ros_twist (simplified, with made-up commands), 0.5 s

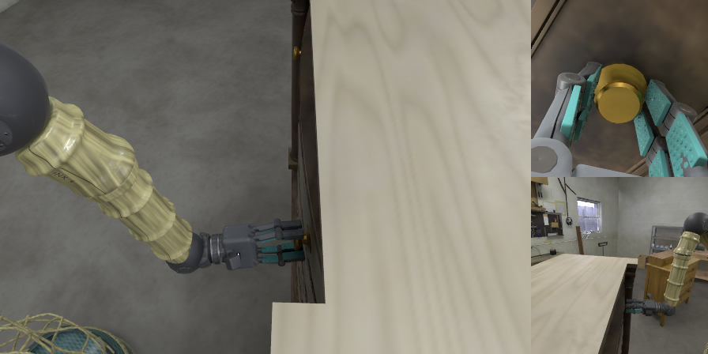R 597 -762 84, 50 -87 1, -34 -21 -92, 46. Camera 288 -892 772, 51 30 -81, 43 -90 -6

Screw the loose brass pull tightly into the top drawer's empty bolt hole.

twist: {linear: {x: 0.003, y: 0.002, z: -0.003}, angular: {x: -0.71, y: 1.21, z: -0.01}}
gripper: {position: 0.057}
